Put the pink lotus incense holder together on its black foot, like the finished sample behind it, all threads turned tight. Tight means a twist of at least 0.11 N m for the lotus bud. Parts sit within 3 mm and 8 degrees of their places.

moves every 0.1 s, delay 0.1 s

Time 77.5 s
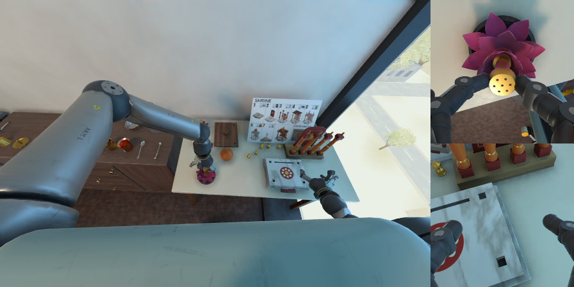C555 R628680327525557578595500470083t500449645i523602629m500550647r477602629e636584224 L486681334500600500576500435022t500521644i523422645m500481646r477420644e434556323

L500501500500521500500
L500501500501505500500
hold
hold
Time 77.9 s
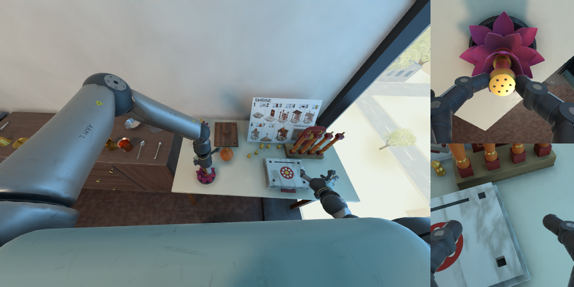C555 R628680327525557578595500470083t500449645i523602629m500550647r477602629e636584224 L486681334500600500553500415022t500521644i523422645m500481646r477420644e436554323

Lt500490496m500517494
Lt500499500m500501500
Lt500501500m500499500
hold
Lt500501500
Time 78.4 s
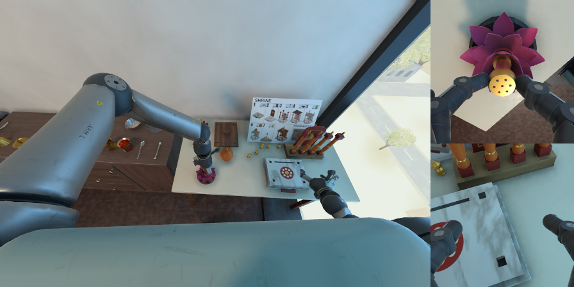C555 R628680327525557578595500470083t500449645i523602629m500550647r477602629e636584224 L486681334500600500553500415026t500523645i523422645m500479647r477420644e436554323

Lm500499500
Lt500505500i500498499m500495500r500499499
L499499499t500506500i500487493m500493500r500489493
Lt500507500i500482489m500495500r500486492
Lt500503500i500481488r500484490
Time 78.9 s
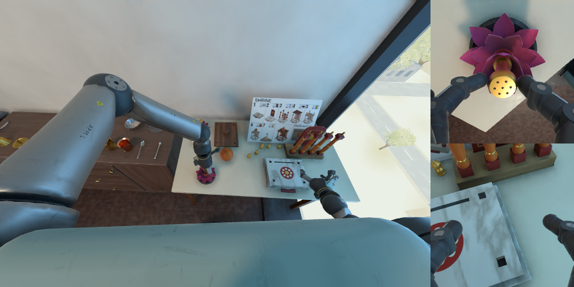C555 R628680326525557578595500470083t500449645i523602629m500550647r477602629e636584223 L486681334500600501554500416035t500527645i523416642m500475647r477415641e436554323

L499498499t500501500i500487491r500488491
L499497499t500499500i500492494
L499497499500487500500i500496497e494507499
L499498499499464499500e483521497
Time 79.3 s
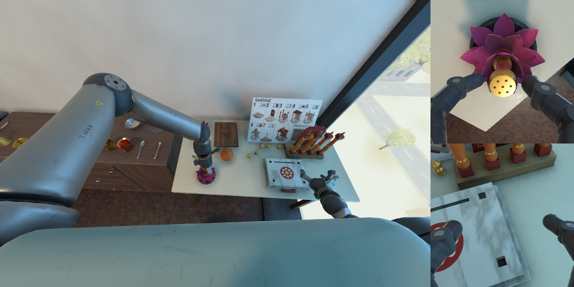C555 R628680326525557578595500470083t500449645i523602629m500550647r477602629e636584223 L486681334500600501555501417038t500529645i523399631m500473647r477403634e434555323

L498500499500448499500
L498500499500442500500i500498498
L499499499500442500500
L499500498500442499500
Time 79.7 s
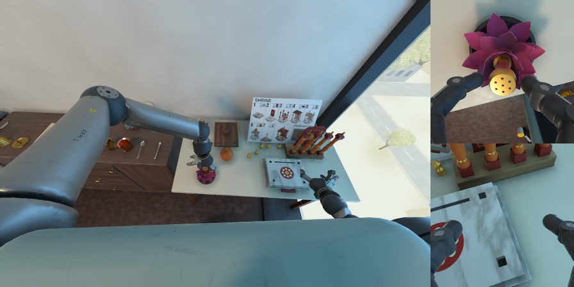C555 R628680326525557578595500470083t500449645i523602629m500550647r477602629e637584223 L486680334500600500598500478038t500529645i523399631m500473647r477404635e428564321

L500500498500442499500i500497497
L499500499500442500500
L499500499500442500500
L499500499500441499500e496513495
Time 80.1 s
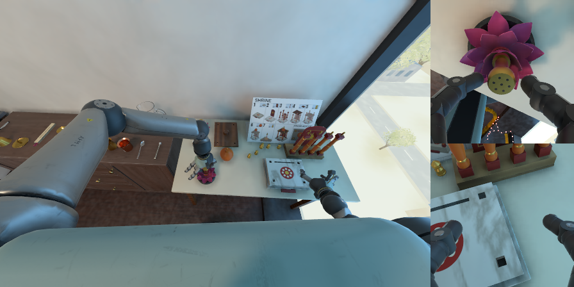C555 R628680326525557578595500470083t500449645i523602629m500550647r477602629e636584223 L486681334500600500580500560038t500529645i523399631m500473647r477404635e423572318

L499500499500442499500
L499499499500443500500
L499500498500442500500
L499499499500442500500
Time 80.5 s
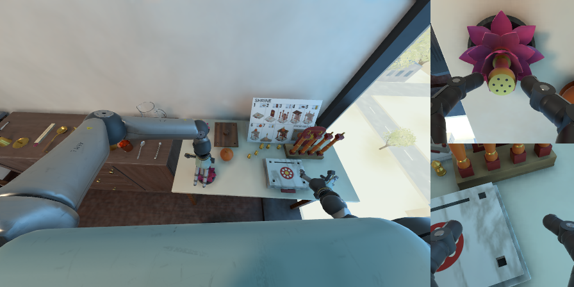C555 R628681326525557578595500470083t500449645i523602629m500550647r477602629e636584223 L486681334500600500505500600038t500529645i523399631m500473647r477404635e421579315

L499500499500442499500e498512495
L499500499500442499500e500506498
L500499499500442500500e502499501
L500498499500443500500e503498502
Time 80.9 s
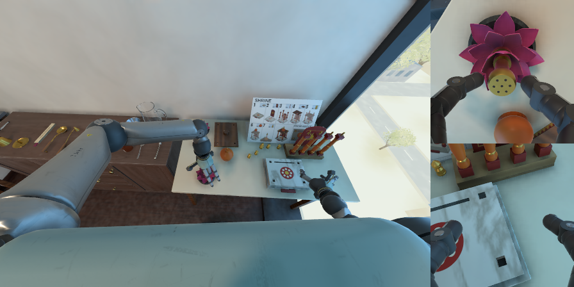C555 R628680326525557578595500470083t500449645i523602629m500550647r477602629e636584223 L486681334500600500427500568038t500529645i523399631m500473647r477404635e421582314

L500499499500442500500e501498501
L499500498500442499500e500502499
L499499499500442499500e500501499
L498499499500443500500e501498501
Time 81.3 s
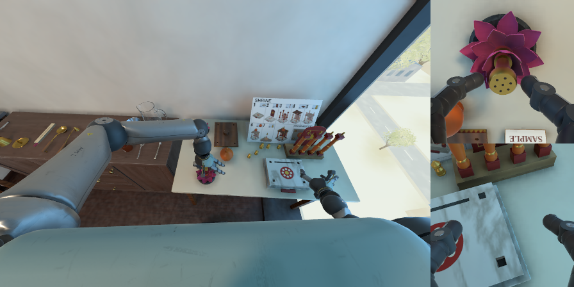C555 R628680326525557578595500470083t500449645i523602629m500550647r477602629e636584223 L486681334500600500401500488038t500529645i523399631m500473647r477404635e420582314

L499499499500442500500e500500500
L500500499500442499500e501501500
L499500499500442499500e500502499
L499499499500442500500
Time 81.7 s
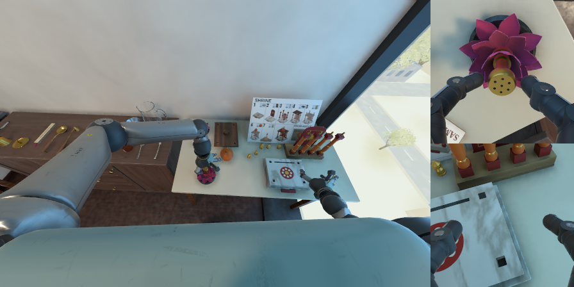C555 R628680326525557578595500470083t500449645i523602629m500550647r477602629e636584223 L486681334500600500445500417038t500529645i523399631m500473647r477404635e421582314

L499499498500455500500
L499500498500478500500
hold
hold
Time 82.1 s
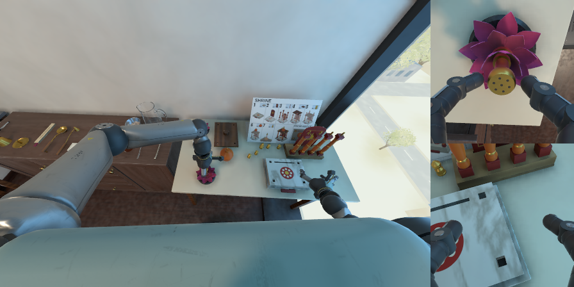C555 R628680326525557578595500470083t500449645i523602629m500550647r477602629e636584223 L486681334500600500494500400038t500529645i523399631m500473647r477404635e421585312

hold
L499499499t500497500i500498498m500504500r500493494
Lt500495500m500505500
Lm500505500
